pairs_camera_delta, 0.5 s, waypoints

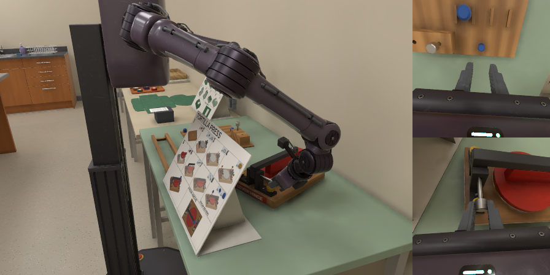R 220 141 957, -30 39 87, 74 -48 47, 20. L 138 -165 1570, 2 93 37, -28 -35 90, 28. Base. Camera 1396, -2 -93 -37

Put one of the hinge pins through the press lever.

R: position x=-8 y=-4 z=+9 rotation rx=+0.1 ry=+0.0 rz=+0.1 grip=-20 | L: position x=+0 y=+0 z=+0 | base forward=+0 left=+0 turn_left=+0.0
